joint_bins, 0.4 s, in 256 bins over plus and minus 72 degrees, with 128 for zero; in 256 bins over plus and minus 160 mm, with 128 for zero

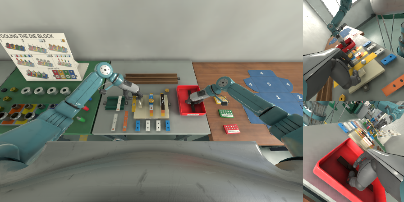R joints 33 48 -48 80 93 -63 -83, 415 -268 6, 3 0 -100, 0 100 0, 6, tips 18 32 106, 18 62 108, 6 44 65. L joints 35 26 -38 93 76 -84 -50, 397 97 95, -17 -6 -98, 0 100 -6, 6, tips 18 -31 107, 18 -61 108, 6 -44 64. Torso joints 373. Base. Head 0 62. Camera 112 0 610, 47 0 -88, 0 -100 0

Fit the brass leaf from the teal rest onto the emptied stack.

128 127 128 126 128 128 127 23 128 125 129 128 132 129 128 128 128 129 123 125 125 124 131 130 0 128 128 128 128 128 128 128 128 128 128 128 128 128 128 128
